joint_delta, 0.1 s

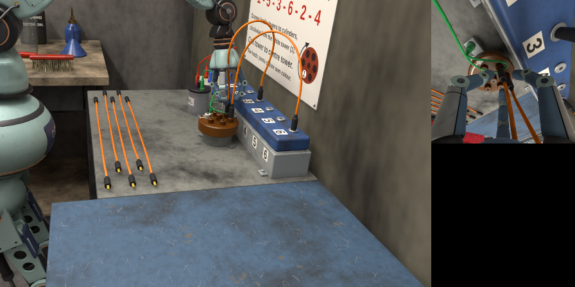R joints 1 42 80 -16 48 70, 618 -62 134, 11 -21 -97, 47 -85 23, 37, tips 0 -26 147, 23 14 146, -23 14 147. Torso joints 322. Base. Camera 192 -1217 552, 30 86 -42, 95 -29 8

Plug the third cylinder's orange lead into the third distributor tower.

R500500500500500501490t500506500i497498500m505497500
